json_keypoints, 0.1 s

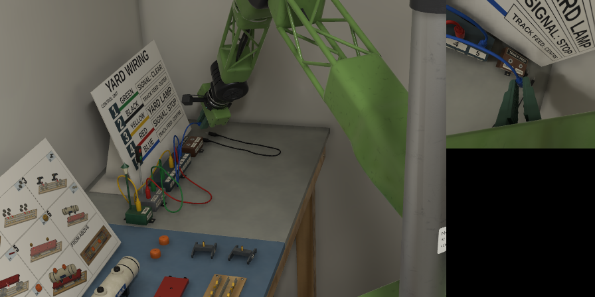R 1165 -96 93, 65 7 -76, 76 -5 65, 10. Base. Camera -586 689 945, 81 -39 -44, -46 -88 -7
{"arm": {"points": [1086.5, -105.3, 183.7, 1153.1, -95.7, 83.2, 1176.1, -97.2, 102.9]}, "base": [0.0, 0.0, 0.000]}

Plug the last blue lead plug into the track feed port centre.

{"arm": {"points": [1091.7, -112.9, 178.3, 1162.9, -88.3, 84.4, 1177.9, -93.3, 96.6]}, "base": [0.1, 0.0, 0.000]}
